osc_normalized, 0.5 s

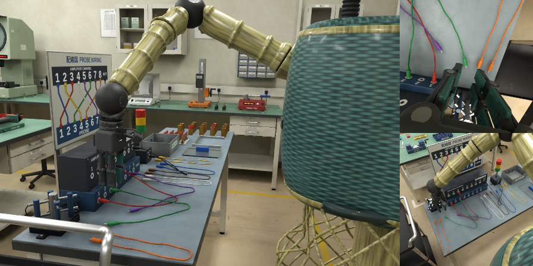R 673 162 155, 5 0 -100, 5 100 0, 27. Base. Camera 256 945 492, 19 -95 -22, -98 -21 3

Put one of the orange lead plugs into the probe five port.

[-0.106, 0.235, -0.439, 0.001, 0.000, -0.008, 0.53, 0.000, 0.000, 0.000]
